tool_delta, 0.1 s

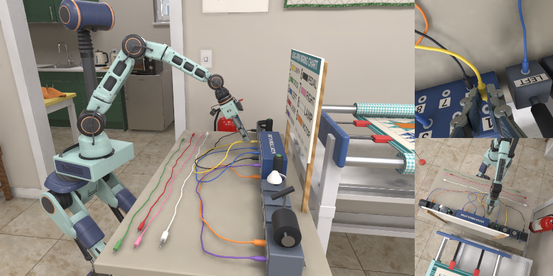R 170 428 1153, 49 87 -7, 14 0 99, 11. Base. Camera 548, 0 35 94, 100 0 0

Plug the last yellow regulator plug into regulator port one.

R489495505500500500489 B500500500
